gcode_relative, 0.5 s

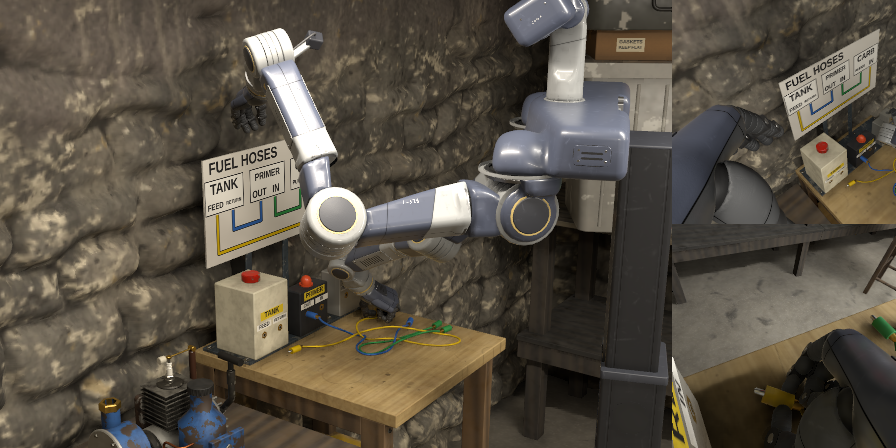R 489 -526 -3, 23 -38 -90, -92 -40 -7, 2, tips 18 34 105, 19 58 107, 7 44 71, -10 40 62, -21 39 57. L 536 76 583, -14 -43 -89, -78 60 -17, 96, tips 15 12 123, 21 -106 124, 4 -106 125, -13 -107 122, -28 -104 102. Base. Camera -56 1700 907, 27 -92 -28, -96 -28 0

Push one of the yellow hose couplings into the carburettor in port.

T1 G91 G1 X-1.0 Y0.6 Z15.7 A0.0 B0.0 C0.0 S0.5
T1 M100 (middle) 0.0 0.1 -3.8
T1 M100 (ring) 0.4 0.8 -3.6
T1 M100 (little) -0.5 0.1 -3.3
